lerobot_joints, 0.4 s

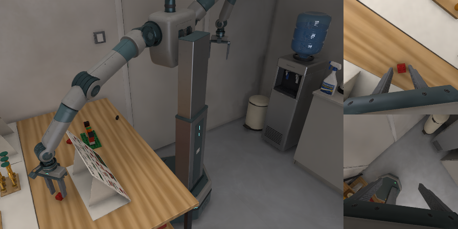R joints 35 145 -119 141 66 -18 73, -43 -537 327, 0 0 -100, -95 -31 0, 128. L joints -16 79 -53 42 -31 41 34, 115 892 42, 0 0 -100, 96 29 0, 54. Torso joints 931. Base. Camera -820 1315 1030, 46 -71 -53, -84 -55 0
{"right_j1.pos": 35.3, "right_j2.pos": 144.7, "right_j3.pos": -118.8, "right_j4.pos": 141.5, "right_j5.pos": 66.1, "right_j6.pos": -17.6, "right_j7.pos": 72.9, "right_grip.pos": 100, "left_j1.pos": -16.4, "left_j2.pos": 78.8, "left_j3.pos": -53.0, "left_j4.pos": 41.8, "left_j5.pos": -31.0, "left_j6.pos": 41.0, "left_j7.pos": 33.9, "left_grip.pos": 42, "t1.pos": 931.1, "forward.pos": 0.0, "left.pos": 0.0, "turn_left.pos": 0.0}

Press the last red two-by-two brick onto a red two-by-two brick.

{"right_j1.pos": 35.3, "right_j2.pos": 144.8, "right_j3.pos": -118.8, "right_j4.pos": 141.5, "right_j5.pos": 66.1, "right_j6.pos": -17.6, "right_j7.pos": 72.9, "right_grip.pos": 100, "left_j1.pos": -14.0, "left_j2.pos": 76.9, "left_j3.pos": -53.5, "left_j4.pos": 39.7, "left_j5.pos": -33.4, "left_j6.pos": 41.6, "left_j7.pos": 34.6, "left_grip.pos": 42, "t1.pos": 931.0, "forward.pos": -0.1, "left.pos": 0.1, "turn_left.pos": 0.0}
